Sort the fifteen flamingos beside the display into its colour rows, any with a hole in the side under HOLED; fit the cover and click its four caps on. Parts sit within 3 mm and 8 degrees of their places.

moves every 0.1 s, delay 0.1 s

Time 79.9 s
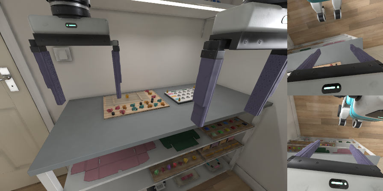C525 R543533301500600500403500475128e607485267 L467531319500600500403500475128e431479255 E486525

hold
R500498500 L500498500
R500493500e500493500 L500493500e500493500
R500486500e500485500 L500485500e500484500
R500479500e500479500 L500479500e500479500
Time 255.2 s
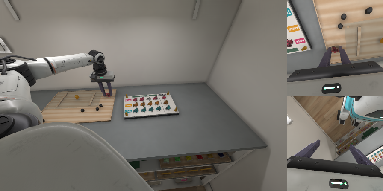C539 R581529236500600500427500568128e587482163 L441615399499599510400500493033e401540329 E543539

L500503499
L500505499
L500506500
L500506500
L500504500
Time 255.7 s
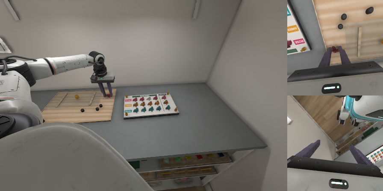C539 R581529236500600500427500568128e587482163 L441617399499600510400500493033e401540329 E543539

L500503500
hold
hold
L500500500500500500510
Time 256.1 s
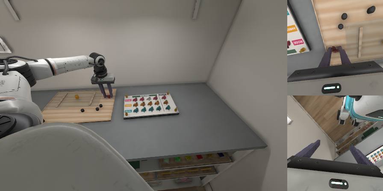C539 R581529236500600500427500568128e587482163 L441618399499599510400500493033e401540329 E543539

L500500500500500500509
hold
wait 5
L500499500
L500495500
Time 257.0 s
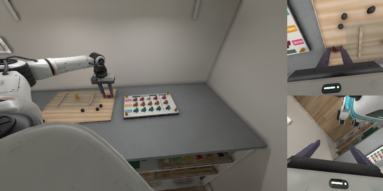C539 R581529236500600500427500568128e587482163 L441618399499599510400500493042e401540329 E543539

L500488500
L500482500500497500500
L500479500500494500492
L500480501499489499500
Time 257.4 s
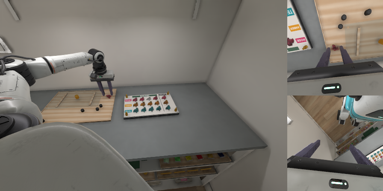C539 R581529236500600500427500568128e587482163 L441613399499599510400500490042e401540329 E543539

L500484501498484499500
L501488501498479500500
L501492501498475500500
L501496501497472499500
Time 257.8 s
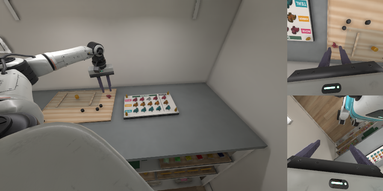C539 R581529236500600500427500568128e587482163 L441606399498600507407500464034e402539330 E543539

L501500500497470498500
L501504500498472498500
L501508501498475498500
L501512501499480499500
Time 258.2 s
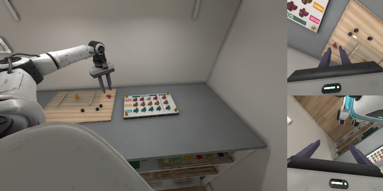C539 R581529236500600500427500568128e587482163 L441607399498600502430500428034e405540332 E543539

L501515501499485499500
L501515500499490499500
L500513500500494499500
L499509500500497500500
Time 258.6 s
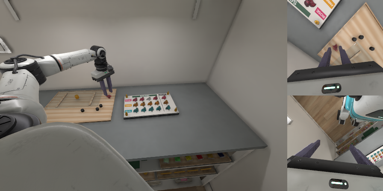C539 R581529236500600500427500568128e587482163 L442613399500600500447500416034e406541333 E543539

L499505500500498500500
hold
hold
hold
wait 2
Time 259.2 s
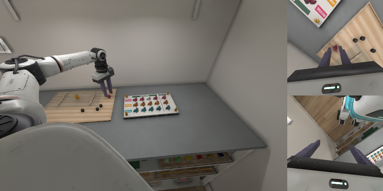C539 R581529236500600500427500568128e587482163 L442615400500600500449500414034e406541333 E543539

L501503500
L501506500500501500500
L500508500
L500508500
L500506500
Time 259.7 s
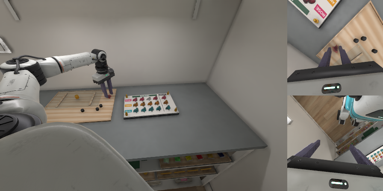C539 R581529236500600500427500568128e587482163 L442617400500600500448500415034e407541334 E543539

L500503500
L500501500
hold
L500500500500500500466
hold
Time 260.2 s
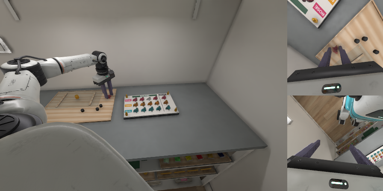C539 R581529236500600500427500568128e587482163 L442618400500600500448500415034e407542334 E543539

hold
hold
hold
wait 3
L500497500
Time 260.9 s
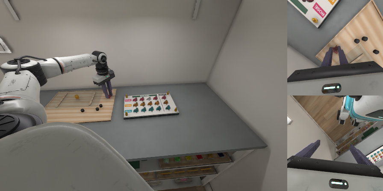C539 R581529236500600500427500568128e587482163 L442618400500600500448500415023e407542334 E543539

L500493500
L500488500
L501484500
L504483499500503500500
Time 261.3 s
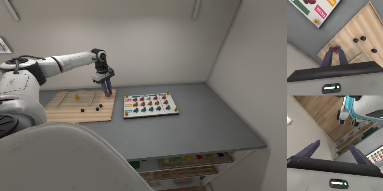C539 R581529236500600500427500568128e587482163 L442615400500600500448500415023e406541333 E543539

L509483499500507500500
L518485498500512500500
L526488496500517500500
L536491495500524500500
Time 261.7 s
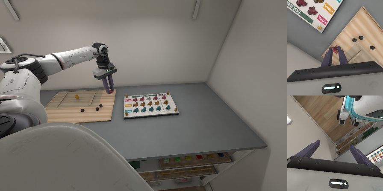C539 R581529236500600500427500568128e587482163 L448608399500600501437500422023e407541334 E543539

L543494494500530500500
L548497493500533500500
L550499493499534500500
L550500493500535500500
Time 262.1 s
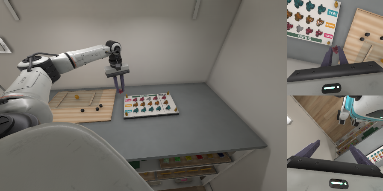C539 R581529236500600500427500568128e587482163 L467605396500600500409500459023e415541339 E543539

L550501493500535500500
L551500493500535499500e532499513
L550500493500535499500
L546502494500532500500
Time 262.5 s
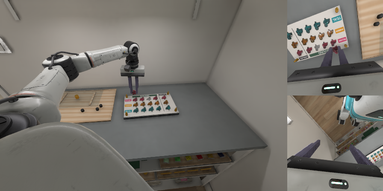C539 R581529236500600500427500568128e587481163 L489605393500600500401500511023e428542345 E543539

L541505494500529500500
L533508495500523499500
L524510497501517499500
L517510498501512500500
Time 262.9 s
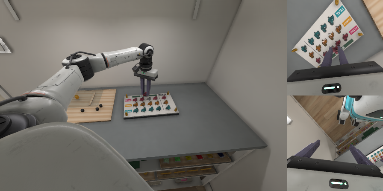C539 R581529236500600500427500568128e587481163 L505608390500600500413501549023e442543349 E543539

L511509499500508500500
L506507499
L502504499500501500500
L500501500500501500500
